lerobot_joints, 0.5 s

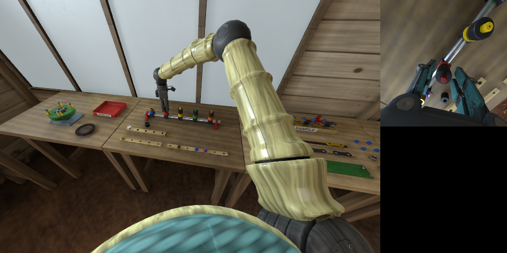R joints 118 15 31 72 139 59 130, 922 -166 116, 0 1 -100, -98 22 0, 45. Torso joints 663. Head -22 43. Camera 127 -32 666, 67 -28 -69, -38 -93 0
{"j1.pos": 118.1, "j2.pos": 15.3, "j3.pos": 31.1, "j4.pos": 71.8, "j5.pos": 139.4, "j6.pos": 58.8, "j7.pos": 129.8, "grip.pos": 40, "t1.pos": 662.5, "pan.pos": -22.3, "tilt.pos": 43.3}

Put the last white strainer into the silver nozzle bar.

{"j1.pos": 119.7, "j2.pos": 15.5, "j3.pos": 31.5, "j4.pos": 72.1, "j5.pos": 139.7, "j6.pos": 60.4, "j7.pos": 129.9, "grip.pos": 40, "t1.pos": 662.6, "pan.pos": -22.3, "tilt.pos": 43.2}
